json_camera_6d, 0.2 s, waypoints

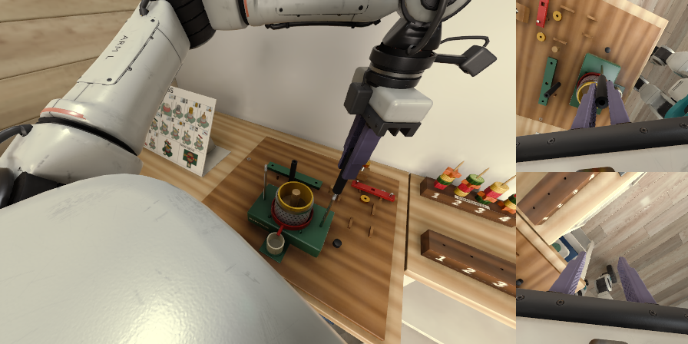R 496 238 250, 1 71 71, 24 68 -69, 60. L 179 -8 374, 0 71 71, -2 71 -71, 18. Base. Head 46 45. Camera 550, 0 -71 -71
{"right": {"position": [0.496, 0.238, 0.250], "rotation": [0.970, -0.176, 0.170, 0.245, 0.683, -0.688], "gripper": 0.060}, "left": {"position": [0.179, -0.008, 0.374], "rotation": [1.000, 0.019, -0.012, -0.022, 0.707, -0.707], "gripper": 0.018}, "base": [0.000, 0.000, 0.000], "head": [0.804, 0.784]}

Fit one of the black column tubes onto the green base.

{"right": {"position": [0.496, 0.238, 0.250], "rotation": [0.970, -0.176, 0.170, 0.245, 0.683, -0.688], "gripper": 0.060}, "left": {"position": [0.180, -0.006, 0.377], "rotation": [1.000, 0.018, -0.013, -0.022, 0.708, -0.706], "gripper": 0.008}, "base": [0.000, 0.000, 0.000], "head": [0.803, 0.782]}
